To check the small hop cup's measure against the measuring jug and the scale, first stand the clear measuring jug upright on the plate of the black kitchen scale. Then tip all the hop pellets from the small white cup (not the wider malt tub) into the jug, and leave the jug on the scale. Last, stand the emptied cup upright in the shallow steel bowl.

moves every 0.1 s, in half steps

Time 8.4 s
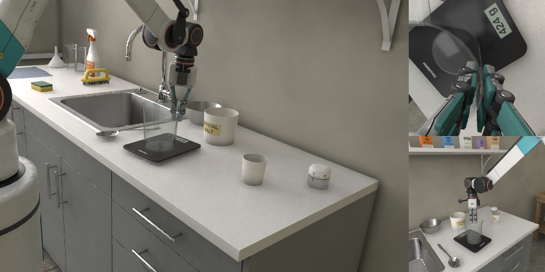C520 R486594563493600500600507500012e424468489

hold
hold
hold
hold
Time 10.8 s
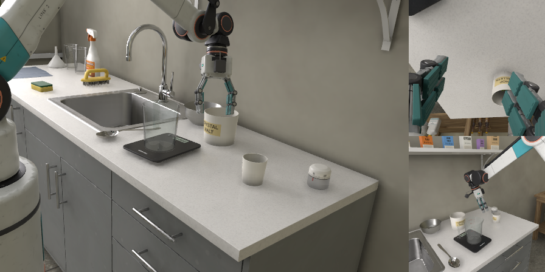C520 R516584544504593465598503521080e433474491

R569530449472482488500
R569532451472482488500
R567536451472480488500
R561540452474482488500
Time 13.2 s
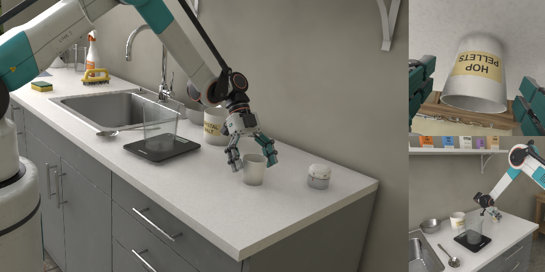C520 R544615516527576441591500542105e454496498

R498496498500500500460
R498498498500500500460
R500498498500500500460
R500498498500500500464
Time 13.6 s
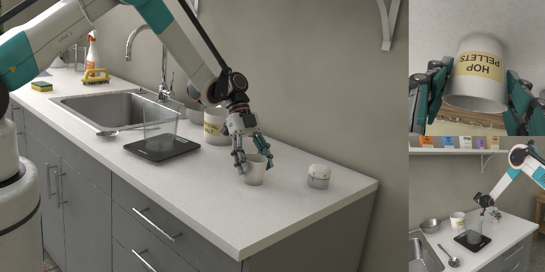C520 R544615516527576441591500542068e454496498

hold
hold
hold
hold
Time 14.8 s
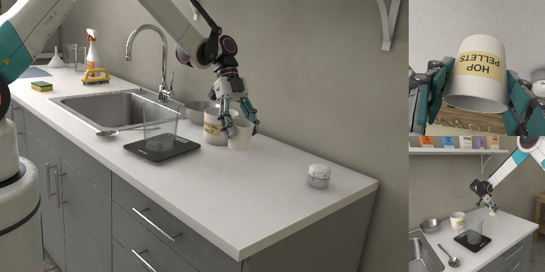C520 R531590526525583449590500544067e440480492

R434434545531492515500
R433438547533492517500
R429442548531492519500
R427444548531492519500
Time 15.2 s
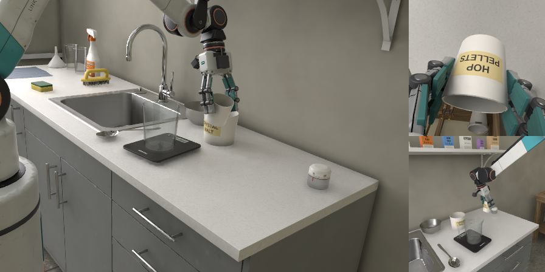C520 R515577537516595472587500550067e427467483

R427448550533494519500
R425452552533494519500
R424456555531492519500
R420460555532492521500
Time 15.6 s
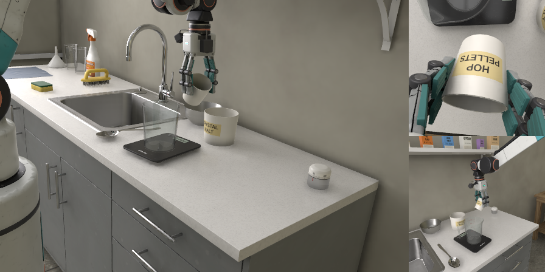C520 R498567549503600496584500555067e417460476

R420464555532492521500
R420468555532492521500
R418476558530494524500
R416486558530494524500
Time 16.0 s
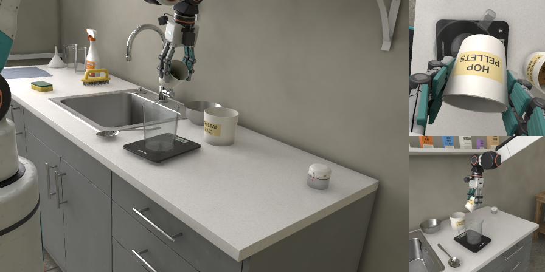C520 R482561561489598515581500558067e410457471

R418504558530492524500
R421522553530492522500
R441540540523494519500
R463552524516496514500
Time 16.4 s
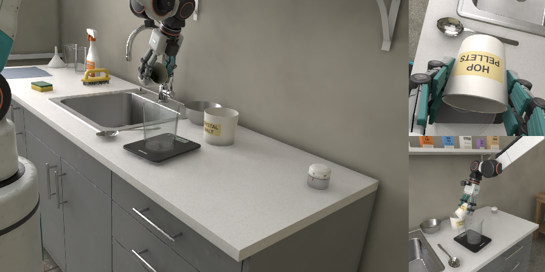C520 R465568573472590534578500563067e410457473

R483546511
R494530501
R499514496
hold
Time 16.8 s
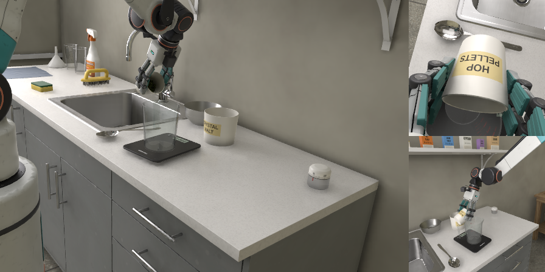C520 R464574575470588536577500563067e413459476

hold
hold
hold
hold
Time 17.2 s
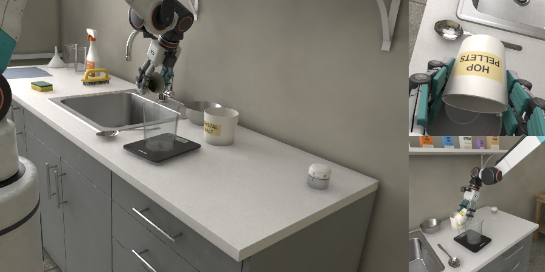C520 R464574575470588536577500563067e413459476

R499496496502500502500
R499496496505500503500
R501498494507500507500
R503500491514500512500
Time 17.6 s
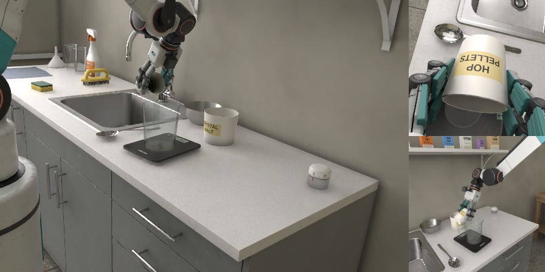C520 R464574574467586540577500563067e414460476

R504500489521500517500
R508498487526500522500
R508498487528500524500
R506496487526500522500
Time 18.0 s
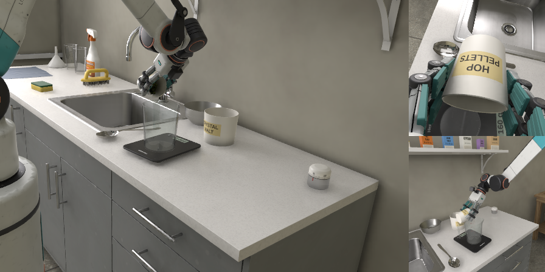C520 R465575572456572554578500563067e421462476

R506496489524498521500
R504496489523498519500
R505496491521500517500
R505494491521500517500
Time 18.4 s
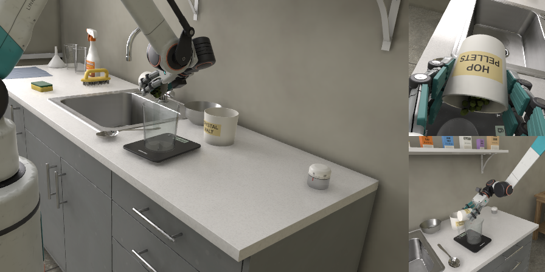C520 R466574570446552566577500563067e429466478

R507494491519500517500
R505496491519500515500
R505498491519500515500
R505496491519500517500
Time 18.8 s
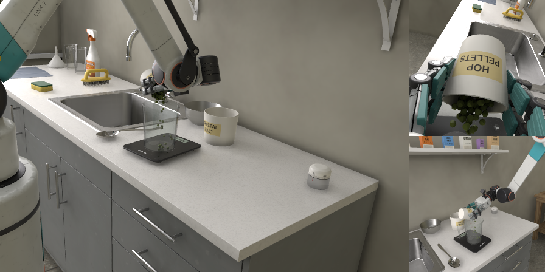C520 R468574569441535573577500563067e437471479

R504496489519500517500
R505498491519498515500
R503498493516498512500
R503496495511500508500
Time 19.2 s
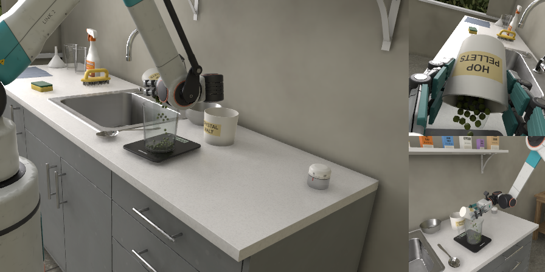C520 R469574568438519576577500564067e445478482

R501496494507500507500
R499498496505500503500
R500498498
hold
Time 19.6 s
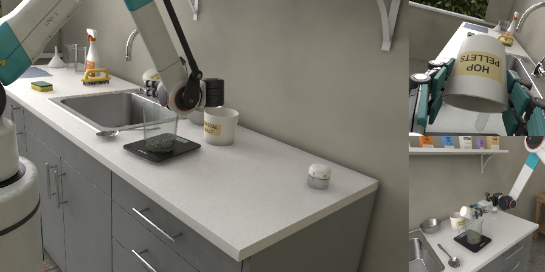C520 R469574567437515576577500563067e447479482

hold
hold
hold
hold
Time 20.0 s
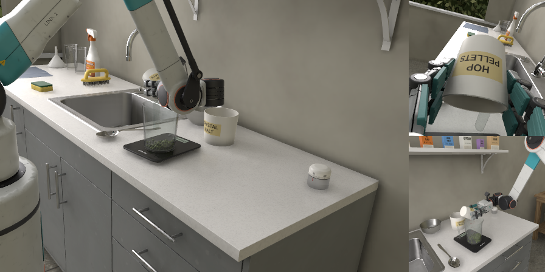C520 R469574567437515576577500563067e447479482

hold
R503488508500498498500
R509480521497496496500
R514484536489492492500
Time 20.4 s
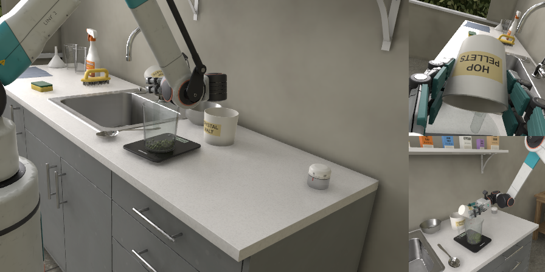C520 R470572570436517575576500565067e446479483

R519490544483488484500
R519494544481484481500
R518498540478482479500
R516500536480482477500
